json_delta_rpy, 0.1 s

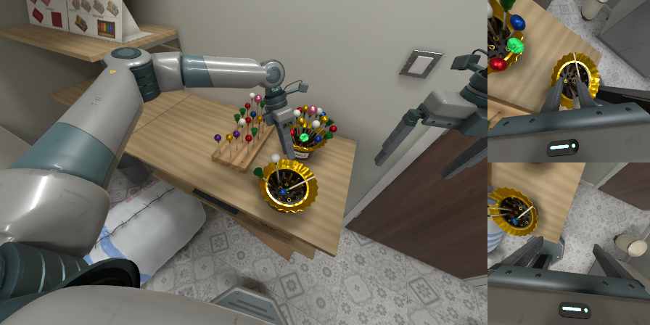R 504 -282 326, 0 0 -100, 0 -100 0, 128. L 595 -6 203, -19 -40 -90, -85 -39 35, 34. Base. Camera 132 20 644, 64 19 -75, 28 -96 0

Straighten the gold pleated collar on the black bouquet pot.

{"left": {"position": {"x": 5.2, "y": 8.7, "z": -6.7}, "rotation": {"roll": 0.1, "pitch": 3.6, "yaw": 0.5}, "grip": 0.24}}
